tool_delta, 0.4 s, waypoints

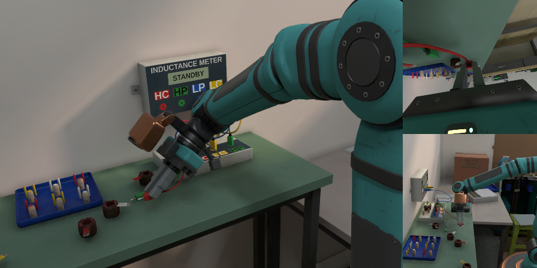R -133 426 743, -65 66 -39, 51 0 -86, 13. Camera 488, -2 37 93, 100 6 0

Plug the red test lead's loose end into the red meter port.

R472501454567504560487
